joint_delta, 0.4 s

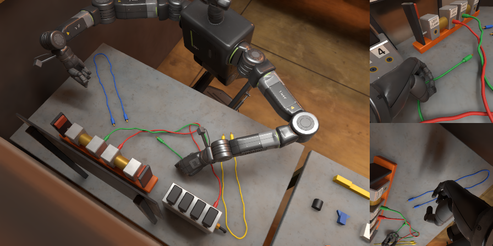R joints 100 39 -74 62 -72 101 -66, 588 -201 983, -11 87 -47, -2 -48 -88, 15, tips 18 26 106, 17 68 108, 6 43 74, -10 40 66, -21 39 60. L joints 106 77 -108 111 -89 36 -148, 494 282 852, -5 -42 -91, -99 13 0, 0, tips 18 -37 107, 19 -51 109, 6 -45 63, -10 -43 56, -22 -42 51. Torso joints 198. Base. Camera 748 528 1943, -32 -30 -90, -72 69 2

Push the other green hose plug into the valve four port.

R500500500500500500500501t500500500i500500500m500500500r500500500l500500500 L495499499497504495491500t502486492i503513490m500500500r500500500l500500500 B500500500
